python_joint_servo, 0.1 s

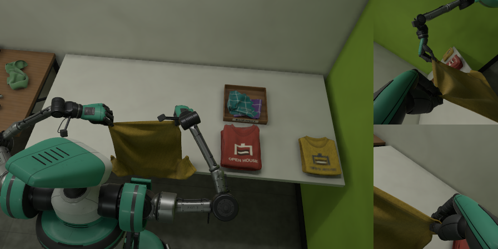R joints 133 91 -98 124 94 -72 31, 441 -296 1109, 5 18 -98, 99 14 7, 0, tips 15 43 124, 22 53 127, 2 48 125, -13 47 122, -28 49 109. L joints 79 48 -49 127 94 -58 -14, 397 -13 1116, 27 -35 -90, -4 93 -38, 0, tips 18 -45 125, 22 -57 127, 5 -46 125, -13 -47 121, -27 -49 109. Torso joints 230. Base. Camera -360 -400 2262, 57 4 -82, 11 -99 2
right.servo_j([2.329, 1.589, -1.715, 2.166, 1.637, -1.256, 0.539])
right.gripper.move(0.000)
right.move_thumb(0.015, 0.043, 0.124)
right.move_index(0.022, 0.053, 0.127)
right.move_middle(0.002, 0.048, 0.125)
right.move_ring(-0.013, 0.047, 0.122)
right.move_little(-0.028, 0.049, 0.109)
left.servo_j([1.382, 0.846, -0.860, 2.220, 1.640, -1.008, -0.240])
left.gripper.move(0.000)
left.move_thumb(0.018, -0.045, 0.125)
left.move_index(0.022, -0.057, 0.127)
left.move_middle(0.005, -0.046, 0.125)
left.move_ring(-0.013, -0.047, 0.121)
left.move_little(-0.027, -0.049, 0.109)
torso.move(0.230)
base.move(0.000, 0.000, 0.000)

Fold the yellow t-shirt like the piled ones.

right.servo_j([2.309, 1.565, -1.724, 2.144, 1.603, -1.229, 0.541])
right.move_thumb(0.021, 0.081, 0.101)
right.move_index(0.018, 0.027, 0.114)
right.move_middle(0.005, 0.039, 0.119)
right.move_ring(-0.013, 0.048, 0.122)
left.servo_j([1.365, 0.817, -0.873, 2.143, 1.644, -1.005, -0.295])
left.move_thumb(0.021, -0.085, 0.101)
left.move_index(0.019, -0.029, 0.114)
left.move_middle(0.005, -0.036, 0.119)
left.move_ring(-0.013, -0.048, 0.122)
left.move_little(-0.027, -0.050, 0.109)
